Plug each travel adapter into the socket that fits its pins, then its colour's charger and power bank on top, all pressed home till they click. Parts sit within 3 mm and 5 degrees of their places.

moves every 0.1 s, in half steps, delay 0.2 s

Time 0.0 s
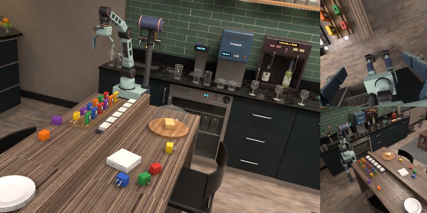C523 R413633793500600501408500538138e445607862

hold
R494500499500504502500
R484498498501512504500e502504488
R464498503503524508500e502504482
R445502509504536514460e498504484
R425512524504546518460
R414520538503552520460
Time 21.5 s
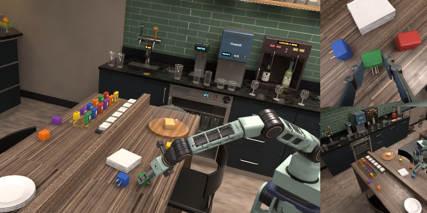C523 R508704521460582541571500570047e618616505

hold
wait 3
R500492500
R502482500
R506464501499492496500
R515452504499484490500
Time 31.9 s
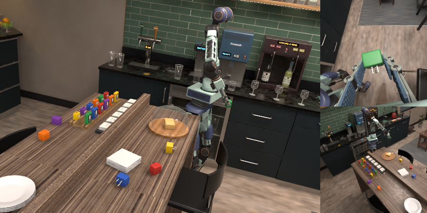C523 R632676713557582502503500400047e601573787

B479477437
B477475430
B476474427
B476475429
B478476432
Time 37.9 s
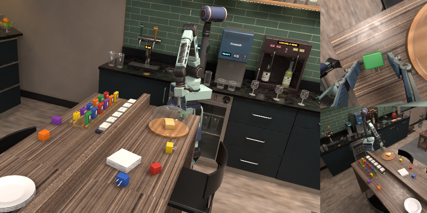C523 R564702710511599494455500410074e570574778

R507500495525500551500
R507498495525500551500
R508500497525500549500
R506504499525502549500
R504506497525502551500
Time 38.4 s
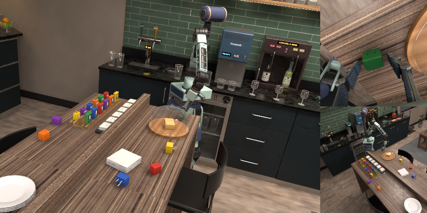C523 R566702709470594515456500410074e583579766

R504508497523500547500
R504510499522498543500
R502508500517500534500
R502506500511500523500
hold
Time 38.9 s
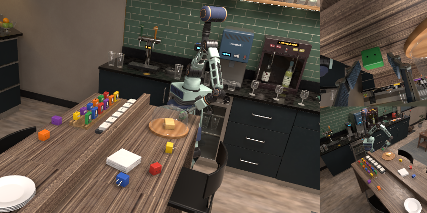C523 R567703708431564534456500410074e602598745

R500502502500500502460
R498502500500500500460
R500502500500500500460
R500500500500500500460
R500500500500500500460
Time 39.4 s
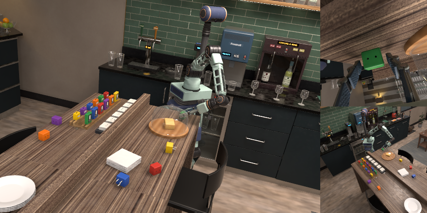C523 R567704708426557536456500410063e604601743

R500500500500500500490
R500500500500500500490
R500500500500500500490
hold
hold
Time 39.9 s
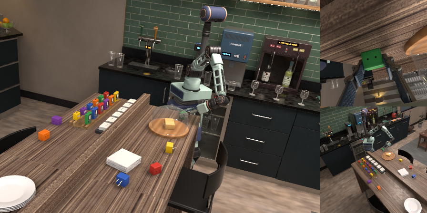C523 R567704708426557536456500410047e604601743

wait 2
R500492500
R498482502500500498500
R493466505499500492500
R481448507496500486500
R461434511493500477500
R442428520492500469500
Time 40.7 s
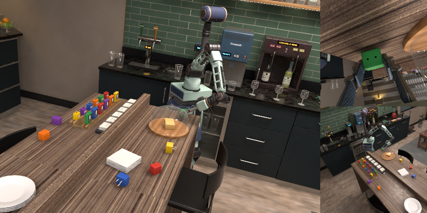C523 R565697709429562535456501410047e600594748

R425430526489500461500
R413436528486498459500
R407442531486498459500
R403446531486498459500
R399452532486498459500
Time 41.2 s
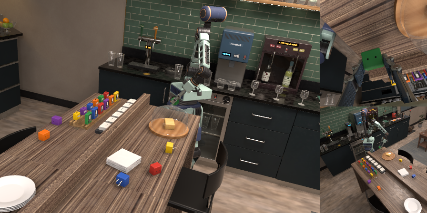C523 R545679716456586526458506409047e583574774

R397456532484496460500
R399462532484494460500
R396464534484496460500
R394474534483496460500
R392480535482496458500
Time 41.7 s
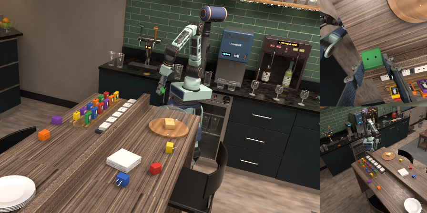C523 R520668723490599513463509408047e573571785

R392492535480494456500e384548491
R393506533480494456500
R399526532478496459500
R411544526481498460500
R430562521483498466500
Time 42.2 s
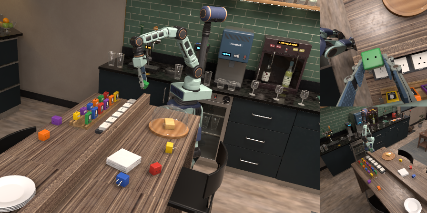C523 R490665733530595496469506405047e546582783

R452572515486498474500
R473562508490498483500
R488542504495498491500
R498526500
R500514500
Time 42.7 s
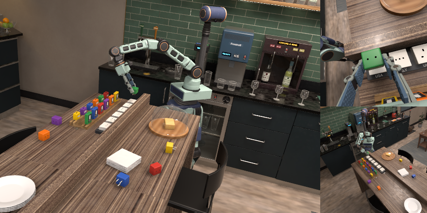C523 R475682737554583484472500404047e517609784

R500506500
hold
hold
R500500500500500498500
hold
